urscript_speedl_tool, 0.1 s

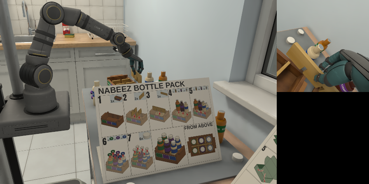R -4 379 1161, 1 100 -3, 93 0 37, 2, tips 14 33 105, 19 48 105, 2 47 105. Base. Camera 540, 1 39 92, 100 -2 0

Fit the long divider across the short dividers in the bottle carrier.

speedl(in_tool([0.208, -0.088, -0.002, -0.03, -0.03, -0.19]), a=5)
rq_move(255)
set_thumb([0.000, 0.000, 0.000])
set_index([0.000, 0.000, 0.000])
set_middle([0.000, 0.000, 0.000])
set_base([0.000, 0.000, 0.00])
